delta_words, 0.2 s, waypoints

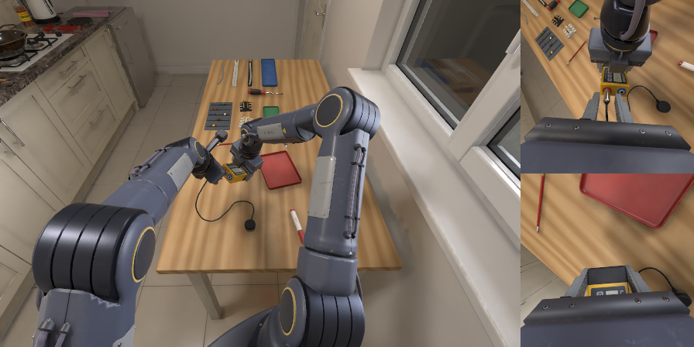R -69 655 626, -25 94 21, 67 33 -67, 65. L -128 559 543, 19 79 58, 66 33 -67, 27. Camera 750, 0 73 68, 100 0 0

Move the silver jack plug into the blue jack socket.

R up 1 tipaway 0 close 10 L left 1 down 14 away 7 tipaway 0 close 3
